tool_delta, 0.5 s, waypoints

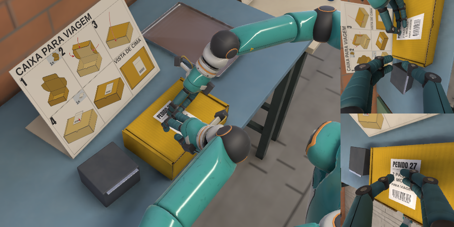R 13 904 732, -53 82 -21, 43 47 77, 14, tips 0 -15 146, 12 14 147, -12 19 149. L 14 822 599, -45 66 61, 53 74 -41, 18, tips 0 18 145, 12 -17 147, -12 -17 147. Base. Camera 1013, 0 78 62, 100 0 0

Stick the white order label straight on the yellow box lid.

R466498497500500500498t500499499i500500500m500496498 L500500500t500499499i500500500m500499500 B500500500
